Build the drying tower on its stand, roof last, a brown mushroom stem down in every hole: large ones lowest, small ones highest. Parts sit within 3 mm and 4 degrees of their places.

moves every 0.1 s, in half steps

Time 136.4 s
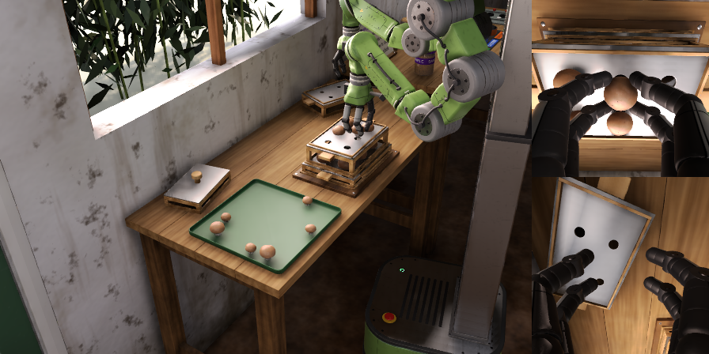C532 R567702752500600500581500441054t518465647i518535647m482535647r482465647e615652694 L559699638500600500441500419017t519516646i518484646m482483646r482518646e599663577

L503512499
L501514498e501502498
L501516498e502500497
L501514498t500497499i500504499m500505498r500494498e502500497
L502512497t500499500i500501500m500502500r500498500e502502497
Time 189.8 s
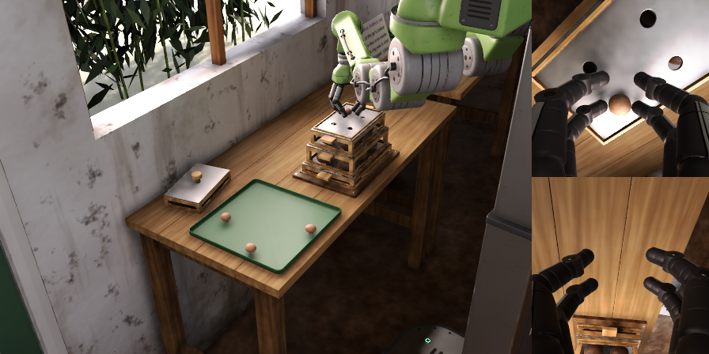C532 R609702721500600500589500454054t518465647i518535646m482535647r482465646e625637645 L554690650503599488403500475029t518524647i518478646m482476647r482523647e561637581

Li500492501m500494500
Lm500497500r500503500
hold
hold
L495476481500496500500
L490458466500494500500
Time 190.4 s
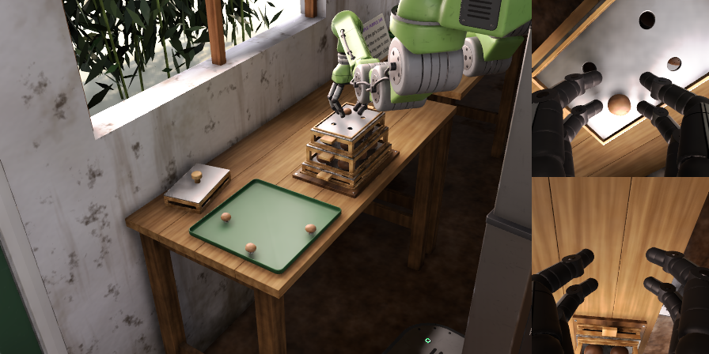C532 R609702722500600500589500454054t518465647i518535646m482535647r482465646e625637645 L553688649503599488403500474039t518528647i518473647m482472647r482528647e561638580

L482464440502488501500
L475482417500484500500t500501500i500498500m500499500r500501500
L469494400500482500500t500504500i500496500m500496500r500504500
L466496393500480500500
L465498391498478499500
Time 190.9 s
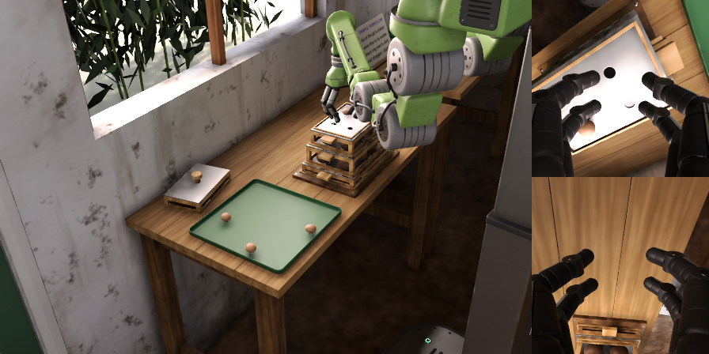C532 R609702721500600500589500454054t518465647i518535646m482535647r482465646e625637645 L546683629504600491408500461044t518531647i518470647m482470647r482530647e559642562

L467500392497478501500m500499500
Re498500503 L468512394497480501500e500498411
L468528397497480501500
L468542402498480499500
L469552404498480499500
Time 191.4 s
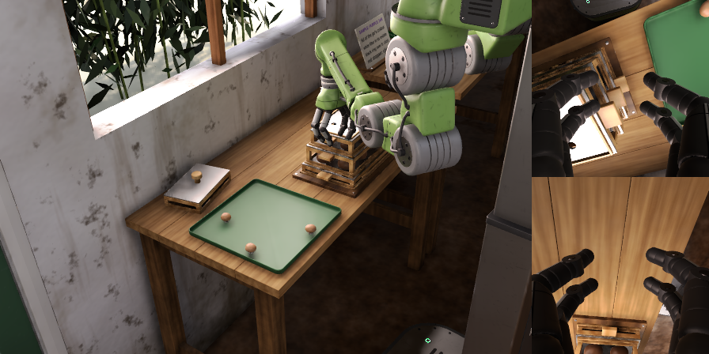C532 R609702721500600500589500454054t518465647i518535646m482535647r482465646e625637645 L538688603506599492417500445046t518531647i518469647m482469647r482531647e559646537

L469556407498482499500
L469558407497482501500
L469556407497482501500
L471556408498482499500
L471556408498482499500
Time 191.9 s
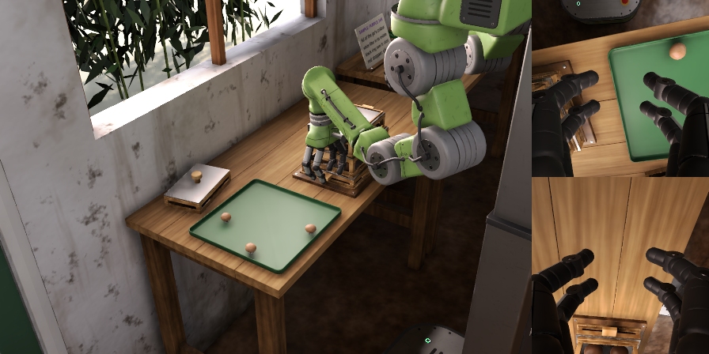C532 R609702721500600500589500454054t518465647i518535646m482535647r482465646e625637645 L530703579508599493427501431046t518531647i518469647m482469647r482531647e563658519

L471556408497482501500
L472554411497482501500
L473552416497484501500
L479542429500486500500
L484532446500490500500
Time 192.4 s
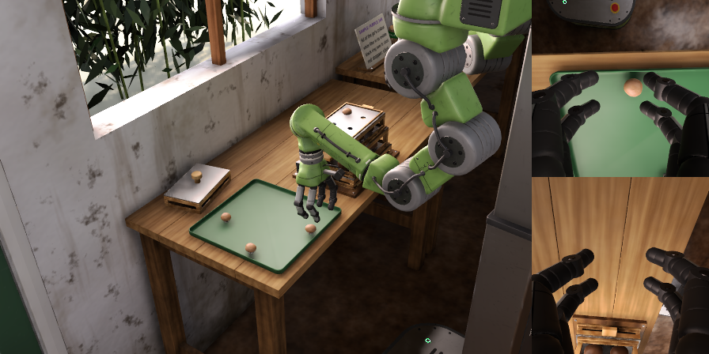C532 R609702721500600500589500454054t518465647i518535646m482535647r482465646e625637645 L523717558510599493439501421046t518531647i518469647m482469647r482531647e570665507

L490518466499494502500
L497508486
hold
hold
hold
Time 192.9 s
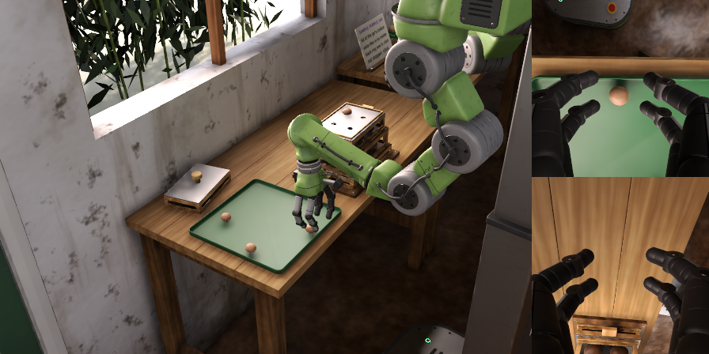C532 R609702721500600500589500454054t518465647i518535646m482535647r482465646e625637645 L522719554509599493441500420046t518531647i518469647m482469647r482531647e572666506

hold
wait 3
L500514500t500496500i500504500m500504500r500496500
L499530502t500497499i500504499m500504499
L500536500t500494499i500510498m500509498r500491498
L499530497t500496500i500504500m500504500r500497500
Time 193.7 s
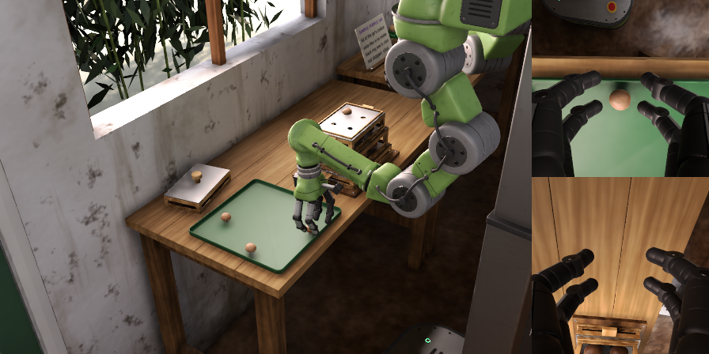C532 R609702721500600500589500454054t518465647i518535646m482535647r482465646e625637645 L521724554509599493441500420038t518528646i518473646m482473646r482527646e572668506

L501518498t500492501i500508501m500507501r500493501
L501508498t500492501i500505501m500506501r500494501
Lt500497499i500506499m500505499r500494499
Lt500498500i500502500m500501500r500498500
L499498497t500499500i500501500m500501500r500499500
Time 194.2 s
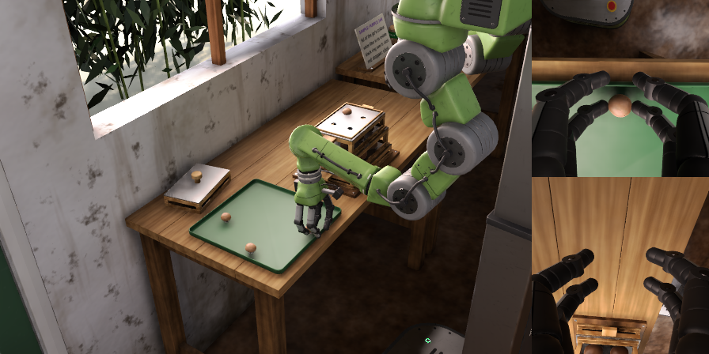C532 R609702721500600500589500454054t518465647i518535646m482535647r482465646e625637645 L522727554509599493441500420023t518520646i518481646m482479646r482521646e572669506

Lt500495499i500505498m500506498r500494498
Lt500494498i500508497m500509497r500490497
Lr500491497
Lt500497499m500508498
Li500502500
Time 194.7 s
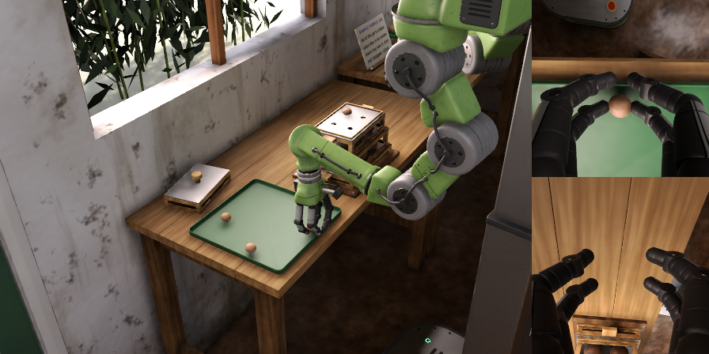C532 R609702721500600500589500454054t518465647i518535646m482535647r482465646e625637645 L521727554509599493441500420009t518514645i518489644m482481646r482519646e572669506

hold
L502494501
L507476511501502498500
L516456528500506500500
L526444550500510500500
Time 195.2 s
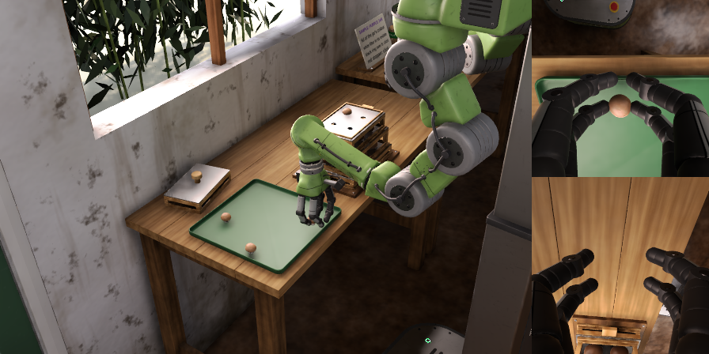C532 R609702721500600500589500454054t518465647i518535646m482535647r482465646e625637645 L524721559509599493438500421008t518513644i518489644m482481646r482519646e571667507

L535440570500512500500
L540440578501512498500
L541440580501514498500
L540438578501514498500
L540436578500514500500
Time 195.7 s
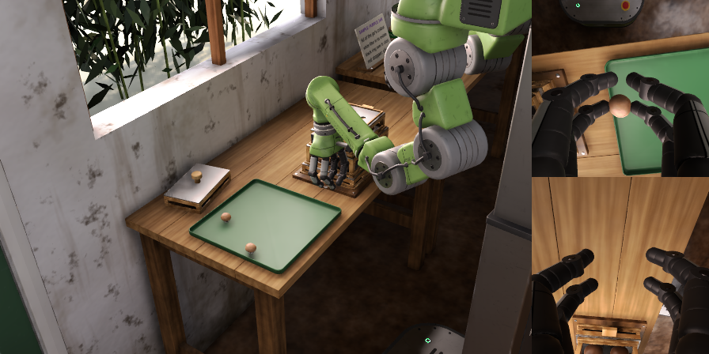C532 R609702721500600500589500454054t518465647i518535646m482535647r482465646e625637645 L534705580508599491429500429008t518513644i518489644m482481646r482519646e565661517

L540438578501514498500
L540438578503514499500
L540438578503514499500
L542438579501514498500
L540436578501514498500
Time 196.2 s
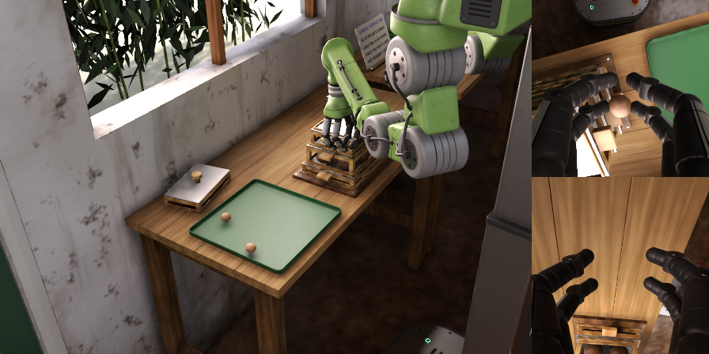C532 R609702721500600500589500454054t518465647i518535646m482535647r482465646e625637645 L545689601507599490421500439008t518513644i518489644m482481646r482519646e562648533

L539442579502512501500
L543460584502514501500
L547480589501516498500
L548498592501516498500
L547508593503516499500
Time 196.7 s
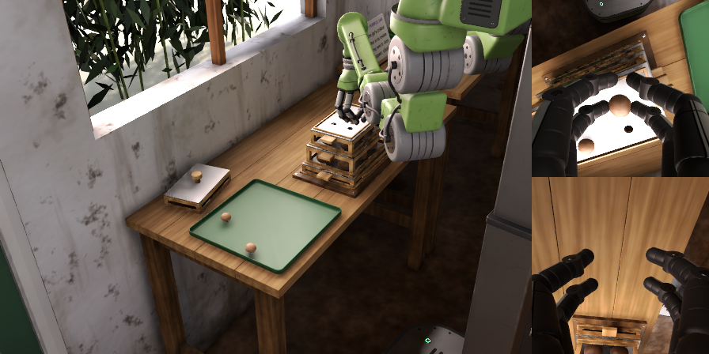C532 R609702721500600500589500454054t518465647i518535646m482535647r482465646e625637645 L557682625506599488413499451008t518513644i518489644m482481646r482519646e563639555

L546512591503516499500
L542510581503514499500
L533512562503512499500
L522516541503508499500
L510512518
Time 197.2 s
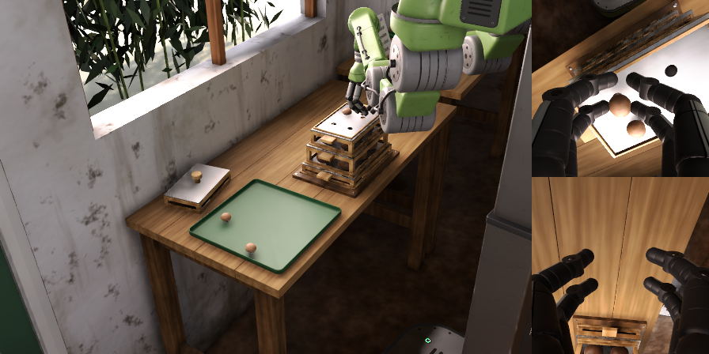C532 R609702722500600500589500454054t518465647i518535646m482535647r482465646e625637645 L566686642505599487408499460008t518513644i518489644m482481646r482519646e567637573

hold
L498500496
Le498456492
Le500454493
hold
hold
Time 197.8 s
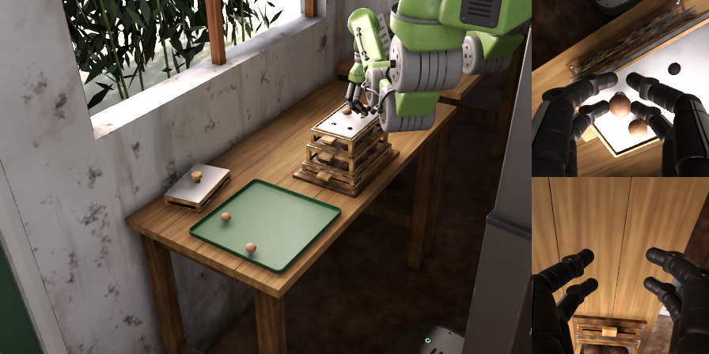C532 R609702721500600500589500454054t518465647i518535646m482535647r482465646e625637645 L565686643505599489408500460008t518513644i518489644m482481646r482519646e567638573

L501502494
L501506494
L501512494
L500516496
L500512496t500503501i500496501m500504499r500496499
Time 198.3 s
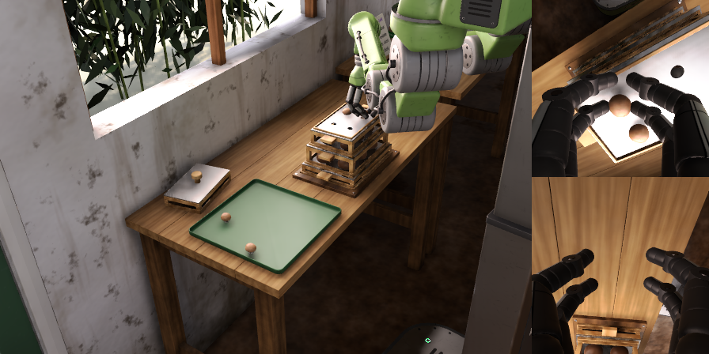C532 R609702721500600500589500454054t518465647i518535646m482535647r482465646e625637645 L566689642505599489408500460008t518513644i518489644m482481646r482519646e567639573

L499506497t500510502i500489502m500497500r500503500
Lt500513502i500484503m500492501r500508501
Lt500511502m500492501r500508501
Lt500506500i500491501
Lm500497500r500503500
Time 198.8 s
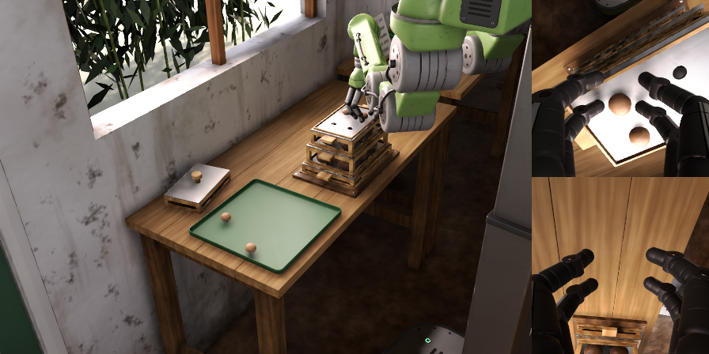C532 R609702721500600500589500454054t518465647i518535646m482535647r482465646e625637645 L566690642505599489408500460036t518527647i518474647m482473647r482526647e567640573

Lt500501500
hold
L500494496
L493472491
L481452481
L454458463
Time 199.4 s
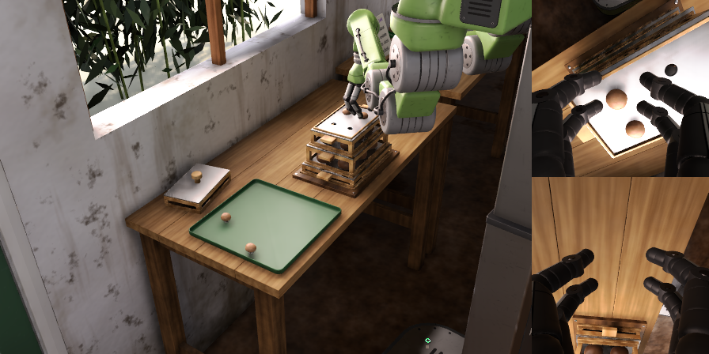C532 R609702722500600500589500454054t518465647i518535646m482535647r482465646e625637645 L564685641505599489408500460039t518528647i518472647m482472647r482528647e566638572

L428476445t500502500i500498500m500498500r500502500
L412494433t500504500i500496500m500496500r500504500
L408506431
L410512432m500498500
L411512435
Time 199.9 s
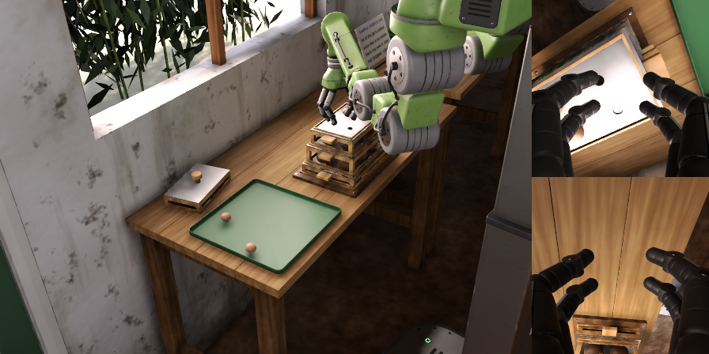C532 R609702721500600500589500454054t518465647i518535646m482535647r482465646e625637645 L542683626505599489408501460046t518531647i518469647m482469647r482531647e557639559

L411514435
L411520435
L415528435
L417538436
L418542439
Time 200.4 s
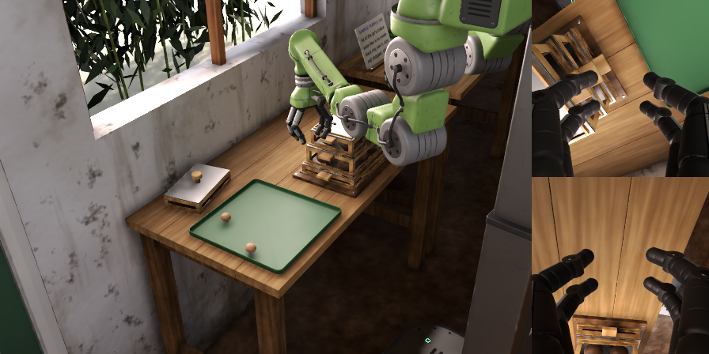C532 R609702721500600500589500454054t518465647i518535646m482535647r482465646e625637645 L522689611505599489408500460047t518532647i518469647m482469647r482531647e550644549

L418542439
L418542439
L418542439
L418540439
L418540439
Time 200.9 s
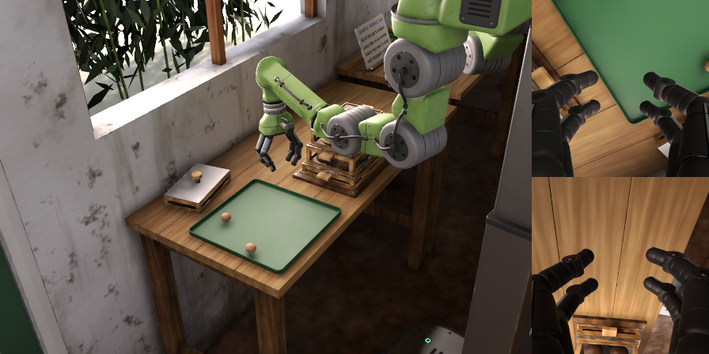C532 R609702721500600500589500454054t518465647i518535646m482535647r482465646e625637645 L500700596506599489408501460047t518532647i518469647m482469647r482531647e542650542

L418542439
L418542439
L418540439
L419540440
L423538442
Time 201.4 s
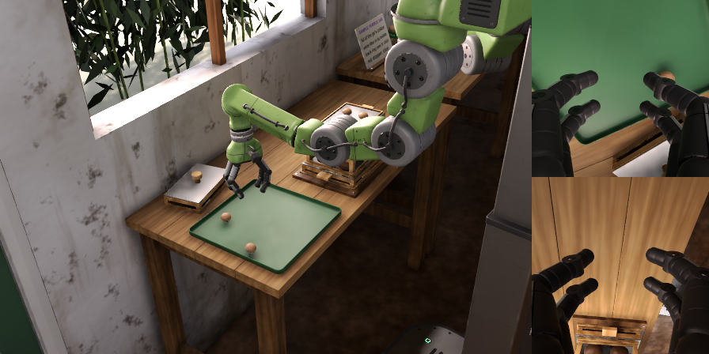C532 R609702721500600500589500454054t518465647i518535646m482535647r482465646e625637645 L476712579506599489408501460047t518532647i518468647m482469647r482531647e532653538

L430536446
L442528456
L458520468502500501500
L478510482
hold
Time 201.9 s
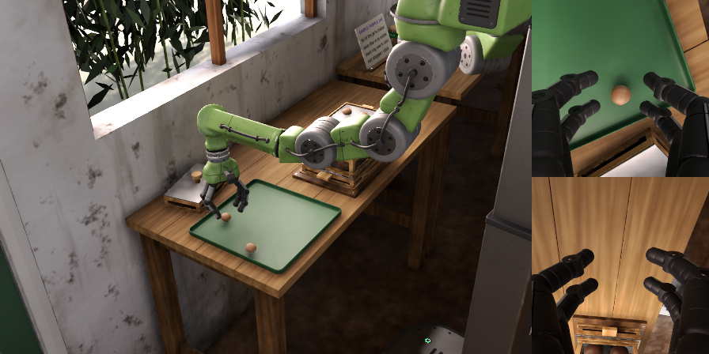C532 R609702721500600500589500454054t518465647i518535646m482535647r482465646e625637645 L462719570506599489408501460047t518532647i518468647m482469647r482531647e524653536

hold
L501498498
L501502498t500497500i500503500m500503500r500497500
L501514498t500498499m500503499r500497499
L500528500t500494498i500508498m500509498r500491498
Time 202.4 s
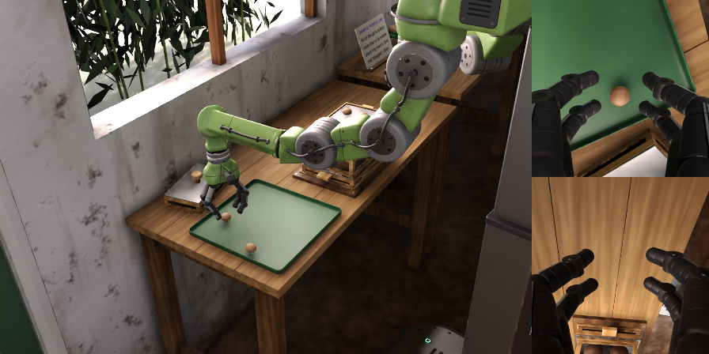C532 R609702721500600500589500454054t518465647i518535646m482535647r482465646e625637645 L462720570505599489408500460045t518530647i518469647m482470647r482530647e525653536

L500532500t500497500i500503500m500503500r500497500
L501530498t500497500i500504499m500504500r500496500
L501518498t500500501i500500501m500500501r500500501
L502508497t500495500i500506500m500506500r500494500
Lt500490500i500509500m500504500r500491500
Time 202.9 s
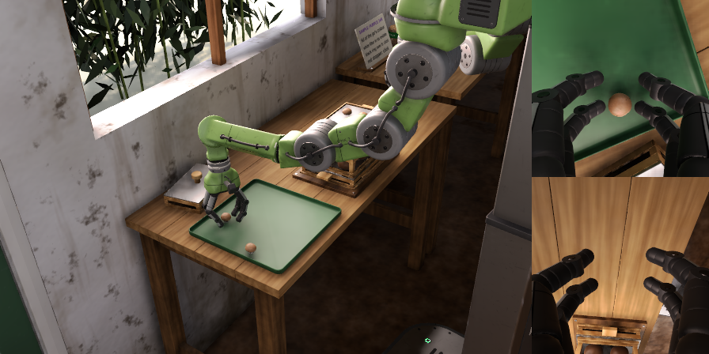C532 R609702721500600500589500454054t518465647i518535646m482535647r482465646e625637645 L462727570505599489408500460034t518526646i518475646m482476646r482524646e524655536

Li500504500m500504500r500495500
Lt500496500i500504500m500504500r500496500
Li500501500m500502500
Lt500498499i500506498m500507498r500493498
Lt500496498i500507498m500508497r500491497
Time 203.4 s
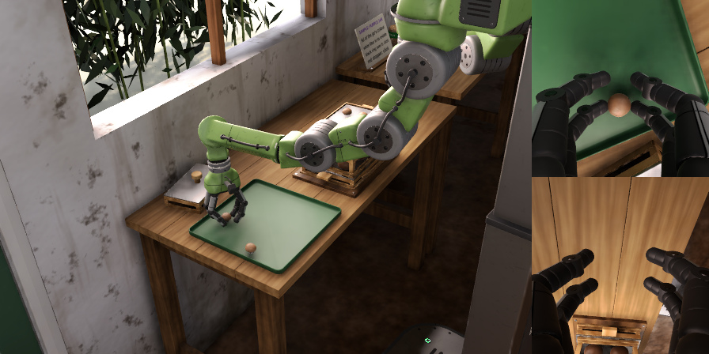C532 R609702721500600500589500454054t518465647i518535646m482535647r482465646e625637645 L462727570505599489408500460019t518517646i518482646m482479647r482520647e524655536

Lt500495498i500507498m500509497r500490497
Lt500497499
hold
hold
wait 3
L512476507
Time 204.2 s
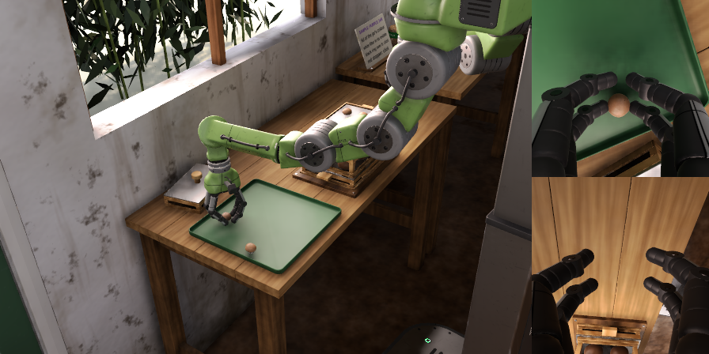C532 R609702721500600500589500454054t518465647i518535646m482535647r482465646e625637645 L462727570505599489408500460008t518513644i518489644m482480646r482518646e524655536

L528454519
L550446537
L568450550
L576450560
L578452561500500500500
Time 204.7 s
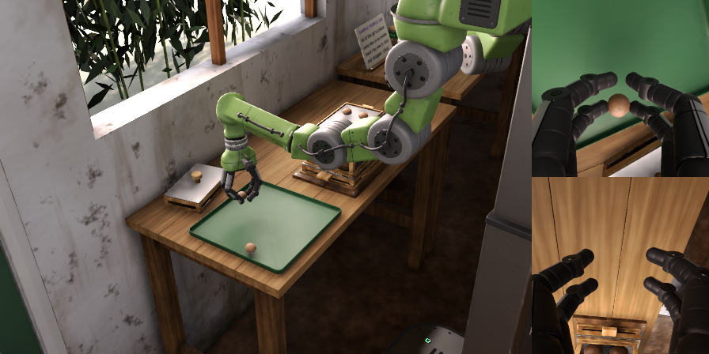C532 R609702721500600500589500454054t518465647i518535646m482535647r482465646e625637645 L473716579505599489408500460008t518513644i518489644m482480646r482518646e533655538

L578452561
L578452561
L578452561
L578452561
L579452559
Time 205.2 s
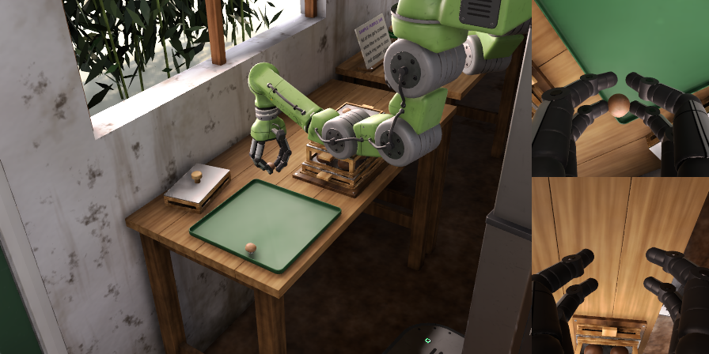C532 R609702721500600500589500454054t518465647i518535646m482535647r482465646e625637645 L496702597504599489408499460008t518513644i518489644m482480646r482518646e541651544

L579452559
Re498500503 L578452561e521462536
L578452561
L578452561
L578452561
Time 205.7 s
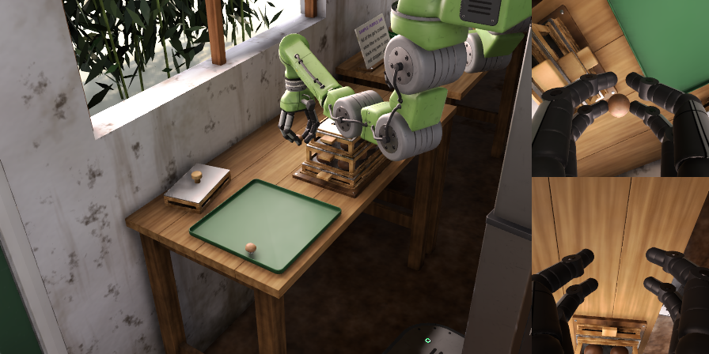C532 R609702721500600500589500454054t518465647i518535646m482535647r482465646e625637645 L517690614504599489408499460008t518513644i518489644m482480646r482518646e548643552

L576452560
L577458558
L579480559
L575502557
L559516545
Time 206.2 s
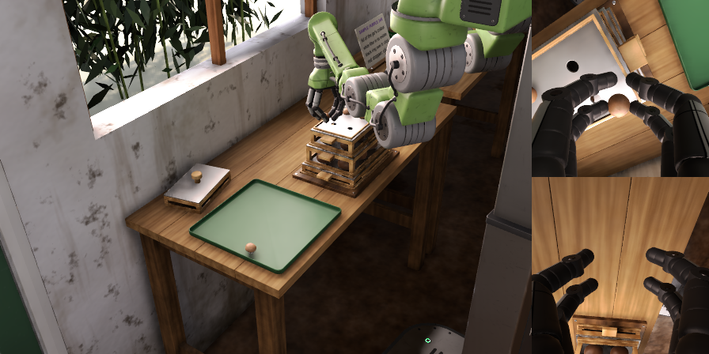C532 R609702721500600500589500454054t518465647i518535646m482535647r482465646e625637645 L537683630504599489408499460008t518513644i518489644m482480646r482518646e554638564

L541520529
L519512511
L504502500
L500498496
hold
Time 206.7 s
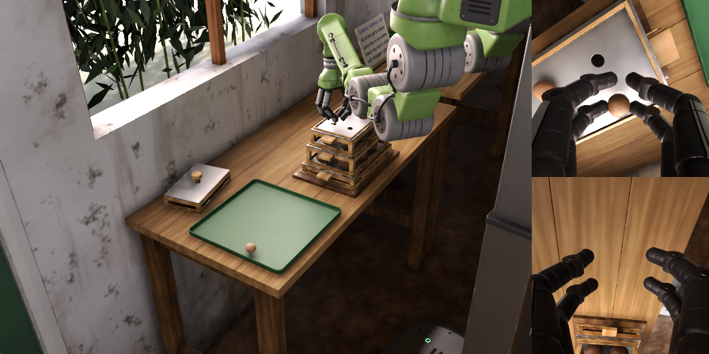C532 R609702721500600500589500454054t518465647i518535646m482535647r482465646e625637645 L542686635504599489408500460007t518513644i518489644m482480646r482518646e556639567

hold
hold
L499502497
L499506495
L497512493
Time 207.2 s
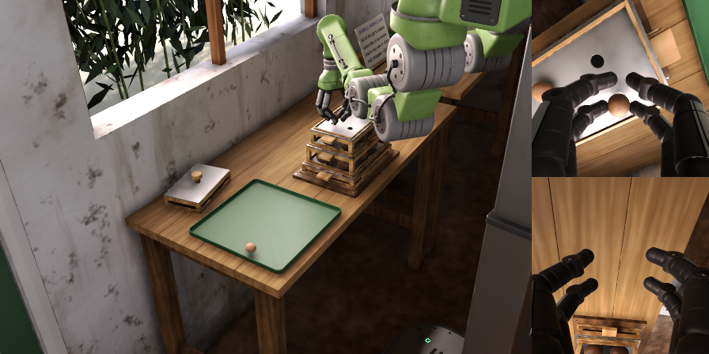C532 R609702722500600500589500454054t518465647i518535646m482535647r482465646e625637645 L542687635505599489408500460007t518513644i518489644m482480646r482518646e556640567

Re498500503 L499516495e499500502
L500512496t500504501i500496501m500505499r500496499
L502506497t500510502i500489502m500498500r500504500
Lt500514502i500485502m500494500r500509500
Li500487502m500493500r500509500
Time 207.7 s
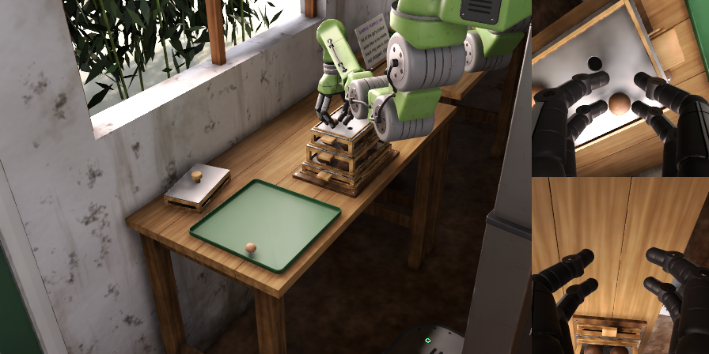C532 R609702721500600500589500454054t518465647i518535646m482535647r482465646e625637645 L542690634505599489408500460029t518524646i518478646m482477646r482523646e557641566

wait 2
Lr500501500
hold
L499498497
hold
Re497510505 L498484492
L493458484500502500500
